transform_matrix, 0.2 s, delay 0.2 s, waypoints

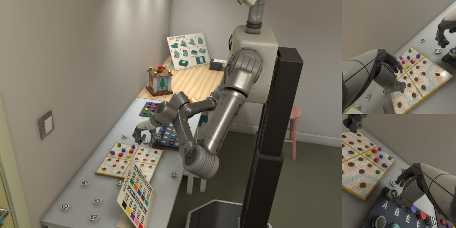R 470 -43 82, 2 0 -100, 100 0 2, 40, tips 14 23 134, 25 78 135, 7 78 136, -11 44 70. L 485 158 141, 1 -1 -100, -98 18 -1, 37, tips 14 -24 134, 26 -78 135, 7 -78 135, -11 -44 71. Base. Camera 159 1407 990, 14 -87 -47, -98 -19 4
right matrix: -0.001 1.000 0.020 0.470 1.000 0.001 -0.002 -0.043 -0.002 0.020 -1.000 0.082; gripper: 0.040; thumb: 0.014 0.023 0.134; index: 0.025 0.078 0.135; middle: 0.007 0.078 0.136; ring: -0.011 0.044 0.070
left matrix: -0.181 -0.984 0.005 0.485 -0.984 0.181 -0.008 0.158 0.007 -0.007 -1.000 0.141; gripper: 0.037; thumb: 0.014 -0.024 0.134; index: 0.026 -0.078 0.135; middle: 0.007 -0.078 0.135; ring: -0.011 -0.044 0.071
base: 0.000 0.000 0.000

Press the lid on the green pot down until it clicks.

right matrix: -0.001 0.998 0.064 0.489 1.000 0.001 -0.005 -0.044 -0.005 0.064 -0.998 0.085; gripper: 0.039; thumb: 0.014 0.024 0.134; middle: 0.007 0.079 0.136; ring: -0.011 0.044 0.071
left matrix: -0.181 -0.984 0.005 0.485 -0.984 0.180 -0.006 0.157 0.005 -0.006 -1.000 0.141; thumb: 0.014 -0.023 0.134
